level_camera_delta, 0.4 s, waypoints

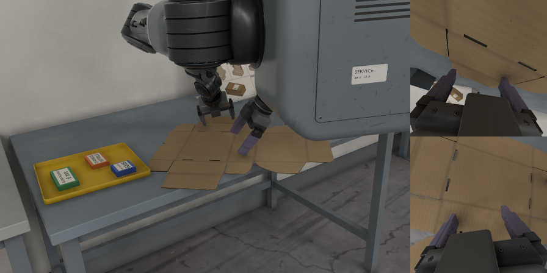R 76 449 1077, -53 83 16, -14 -28 95, 94. L 19 454 1308, 13 77 62, -99 17 1, 94. Base. Camera 1264, -2 37 93, 100 6 0

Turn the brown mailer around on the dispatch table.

R513502521504501499500 L471504501501499503500 B500500500
